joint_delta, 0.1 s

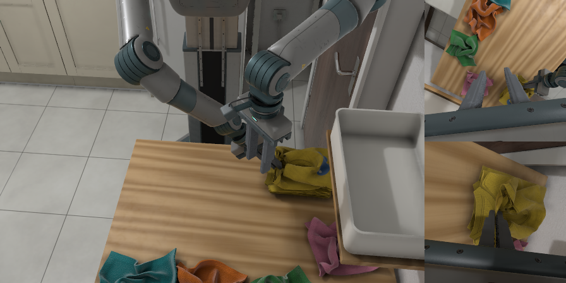R joints 78 -7 -137 87 13 -12 -15, 461 236 59, 1 65 -76, 2 76 65, 4. L joints 105 20 -111 69 109 -81 -8, 734 142 405, -1 0 -100, -80 -60 1, 40. Torso joints 874. Base. Camera 1392 65 1184, -68 -3 -74, -4 100 -1

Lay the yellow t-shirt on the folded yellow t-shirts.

R503494491499509499501497 L500500500499500499499500 B500500500
